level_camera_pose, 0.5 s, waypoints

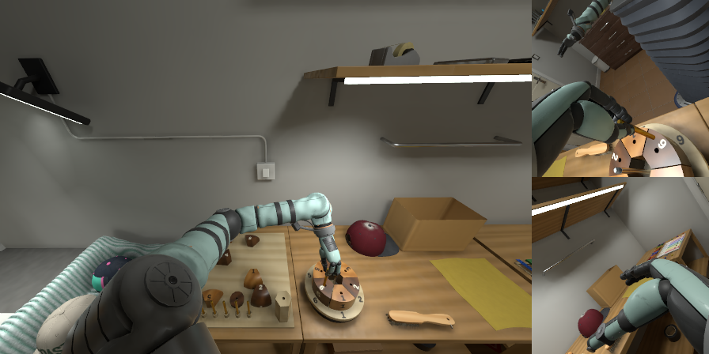R 420 463 -69, -24 2 97, 97 -6 25, 81, tips 13 -10 103, 18 89 104, 3 90 105. L 184 528 346, 1 100 -3, -37 3 93, 0, tips 13 -33 105, 18 -46 106, 3 -44 105. Base. Head 46 28. Camera 1539, -1 48 88, 100 1 0
R605616233476502597597494525081t500500500i500500500m500500500 L546632336501600497463503593000t500500500i500500500m500500500 B500500500 E500500

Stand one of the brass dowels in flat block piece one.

R605616233475502597597494525081 L561631333502600497465503594000t501494498i500503498m500502499
